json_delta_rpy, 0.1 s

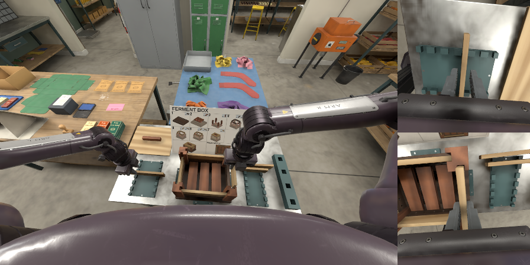R 331 -150 214, 0 0 -100, -7 -100 0, 11. L 362 329 92, 0 0 -100, 100 -8 0, 22. Base. Head 0 55. Camera 127 1 764, 57 0 -82, 0 -100 0

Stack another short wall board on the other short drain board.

{"right": {"position": {"x": 0.4, "y": 0.0, "z": -14.1}, "grip": 0.00}, "left": {"position": {"x": 0.0, "y": -0.2, "z": -6.8}}}
